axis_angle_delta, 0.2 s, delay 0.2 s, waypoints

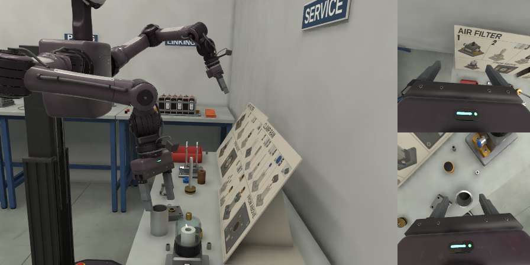R 397 -451 93, 21 -15 -97, -57 -82 0, 74. L 611 251 323, 45 2 -89, 4 -100 0, 110. Base. Camera 485 -1217 462, 1 97 -23, 100 0 4

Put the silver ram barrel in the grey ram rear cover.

right position: 0.0 0.0 -0.8; rotation: -0.40 0.17 0.90 0.5
left position: -0.1 0.0 0.0
base: 0.0 0.0 0.0
